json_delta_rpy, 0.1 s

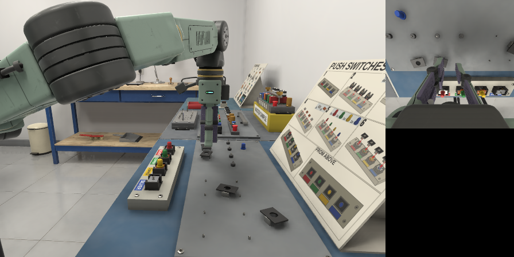R 702 40 66, -1 0 -100, -27 -96 0, 25. Base. Camera 541 -551 246, 19 95 -25, 98 -20 0

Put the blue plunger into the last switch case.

{"arm": {"position": {"x": 22.6, "y": 12.9, "z": -3.6}}}
